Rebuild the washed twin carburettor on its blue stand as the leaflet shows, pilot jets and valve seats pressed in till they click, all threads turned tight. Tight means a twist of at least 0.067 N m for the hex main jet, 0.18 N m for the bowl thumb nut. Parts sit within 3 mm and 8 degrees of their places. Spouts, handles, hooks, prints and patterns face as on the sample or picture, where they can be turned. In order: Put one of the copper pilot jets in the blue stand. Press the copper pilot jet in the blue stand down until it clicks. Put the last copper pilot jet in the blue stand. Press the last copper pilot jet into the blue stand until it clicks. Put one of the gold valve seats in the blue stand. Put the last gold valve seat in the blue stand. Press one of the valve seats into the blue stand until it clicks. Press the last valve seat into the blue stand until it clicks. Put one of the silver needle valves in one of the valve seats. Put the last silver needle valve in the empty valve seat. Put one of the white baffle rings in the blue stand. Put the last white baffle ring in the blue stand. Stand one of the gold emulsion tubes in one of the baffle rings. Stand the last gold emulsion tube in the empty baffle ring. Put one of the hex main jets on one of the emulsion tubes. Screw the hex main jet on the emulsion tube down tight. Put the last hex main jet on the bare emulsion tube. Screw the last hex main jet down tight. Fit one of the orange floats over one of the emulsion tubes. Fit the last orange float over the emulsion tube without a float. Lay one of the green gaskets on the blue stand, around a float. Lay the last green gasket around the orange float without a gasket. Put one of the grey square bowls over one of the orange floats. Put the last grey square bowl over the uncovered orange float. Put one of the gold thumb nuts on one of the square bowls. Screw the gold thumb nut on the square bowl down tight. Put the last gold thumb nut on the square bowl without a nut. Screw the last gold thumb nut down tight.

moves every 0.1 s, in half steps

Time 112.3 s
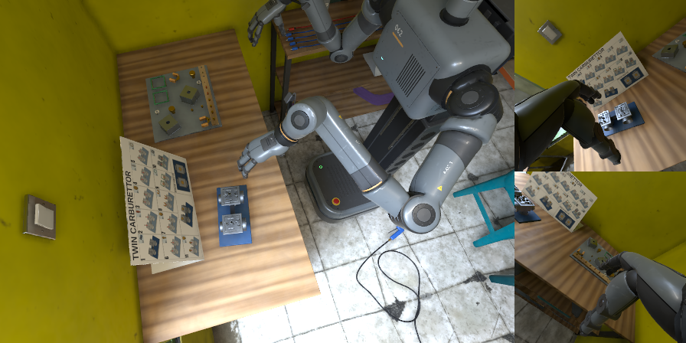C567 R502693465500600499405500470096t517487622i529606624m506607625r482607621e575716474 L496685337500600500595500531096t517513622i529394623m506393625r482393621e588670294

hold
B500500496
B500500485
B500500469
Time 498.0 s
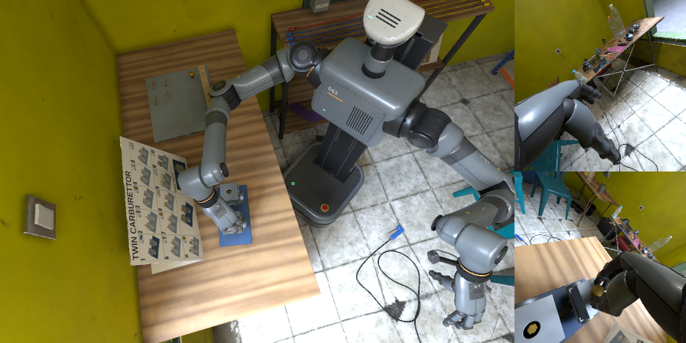C567 R471730303500600501568501426020t517527623i525564625m506564625r487542557e463699407 L614706245499600500483500598096t517513622i529394623m506393625r482393621e673704318

R499500499497610500500
R499500499500606500500
R499500499500606500500
R499500499499608501500
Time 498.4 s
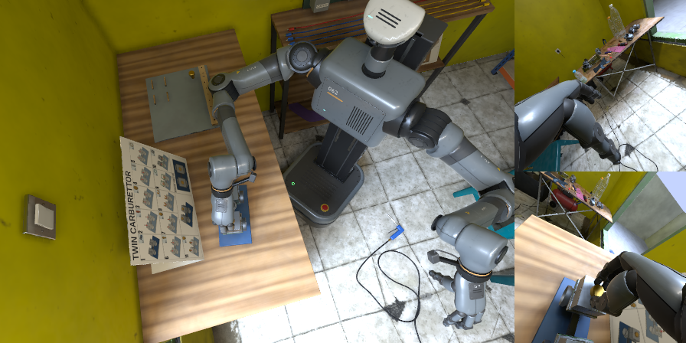C567 R471729302501600501481501402020t517527623i525564625m506563625r487542557e462702414 L614706245499600500483500598096t517513622i529394623m506393625r482393621e673704318

R499500499499610501500
R499500499500610500500
R499500499500612500500
R499500499500612500500
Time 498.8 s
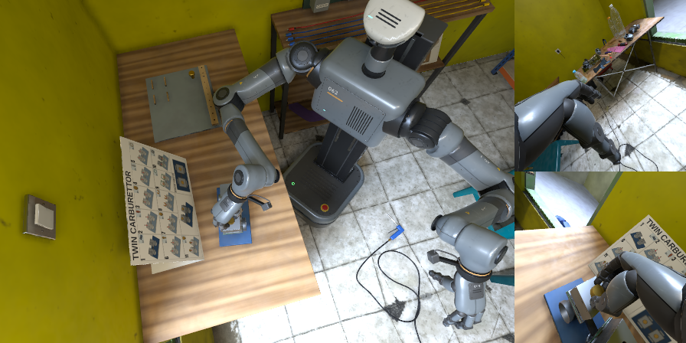C567 R471729302501600500415501448020t517527623i525564625m506563625r487542557e467705401 L614706245500600500483500598096t517513622i529394623m506393625r482393621e673704318

R499500499501602501500e542494416
R502502496501588501500e515430434
R500502497500584500500e499370443
R499500499501582499500e511366448
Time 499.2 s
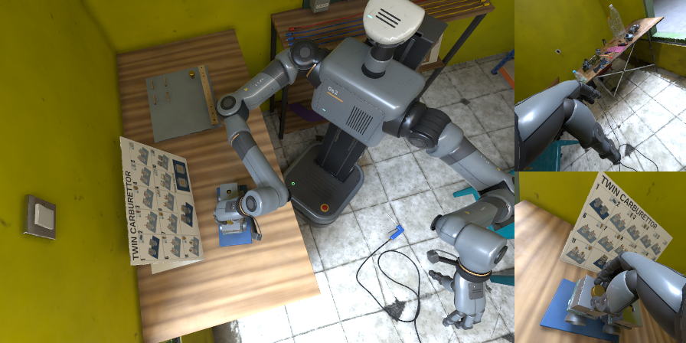C567 R471730302500600500401500516020t515527623i525564625m506564625r487542557e471692386 L614706246500600500483500598096t517513622i529394623m506393625r482393621e673704317

R497498500501566499500e523408457
R499498499500536500500
hold
hold
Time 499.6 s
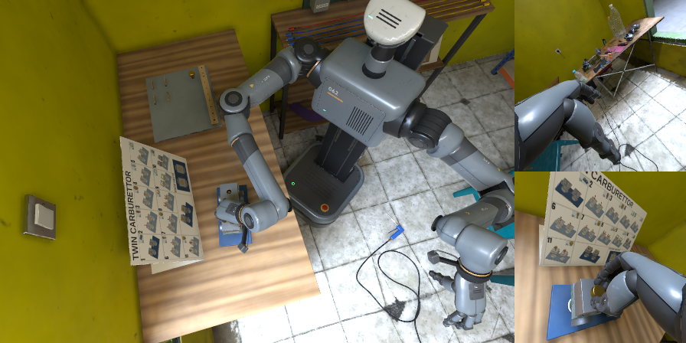C567 R471730302499600501411499545020t515527623i525564625m506564625r487542557e475681380 L614706245500600500483500598096t517513622i529394623m506393625r482393621e673704318

R499500499500500497500
hold
hold
hold
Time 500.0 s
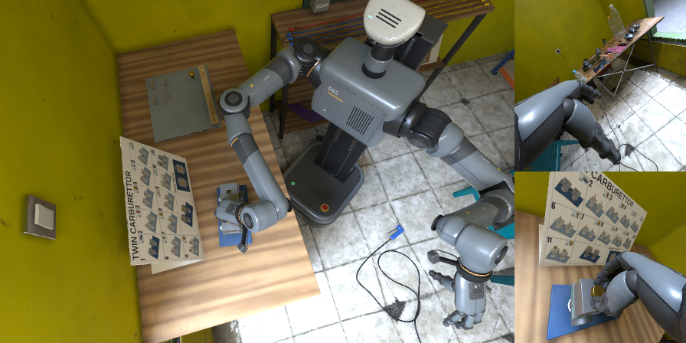C567 R471730302499600501411499545020t515527623i525564625m506564625r487542557e475681380 L614706245499600500483500598096t517513622i529394623m506393625r482393621e673704318

R501498499500496497500t502506499i500497499m500497499e497482503
R501496499500486497500t500501500i500499500m500499500e493470510
R501494499499458499500t500499500i500501500m500501500e479452528 Le500498500
R501496499499428499500t500499500i500501500m500502500e467450547
